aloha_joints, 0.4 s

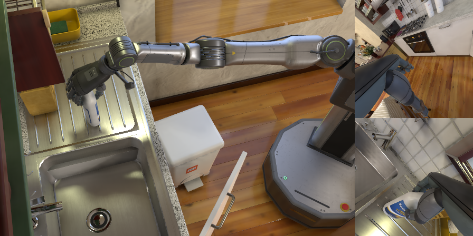R joints 59 72 38 33 -73 -8, 650 -924 1052, -2 -23 -97, 83 -55 11, 39, tips 20 23 148, 24 79 149, 5 80 149, -15 77 145, -33 105 130. L joints 22 135 124 119 -54 37, 445 404 1195, 0 0 -100, -100 0 0, 114, tips 18 13 147, 25 -124 148, 5 -124 149, -15 -125 145, -33 -123 122. Torso joints 592. Camera 1197 -323 2241, -46 -22 -86, -48 88 4
[0.390, 2.362, 2.162, 2.070, -0.947, 0.650, 1.00, 0.018, 0.013, 0.147, 0.025, -0.124, 0.148, 0.005, -0.124, 0.149, -0.015, -0.125, 0.145, -0.033, -0.123, 0.122, 1.031, 1.253, 0.657, 0.575, -1.276, -0.131, 0.34, 0.020, 0.023, 0.148, 0.024, 0.079, 0.149, 0.005, 0.080, 0.149, -0.015, 0.077, 0.145, -0.033, 0.105, 0.130, 0.592]

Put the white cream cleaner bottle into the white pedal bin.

[0.393, 2.357, 2.163, 2.066, -0.952, 0.654, 1.00, 0.018, 0.013, 0.147, 0.025, -0.124, 0.148, 0.005, -0.124, 0.149, -0.015, -0.125, 0.145, -0.033, -0.123, 0.122, 1.068, 1.276, 0.689, 0.566, -1.338, -0.134, 0.21, 0.019, 0.053, 0.140, 0.024, 0.062, 0.144, 0.005, 0.072, 0.147, -0.015, 0.073, 0.143, -0.033, 0.104, 0.130, 0.592]
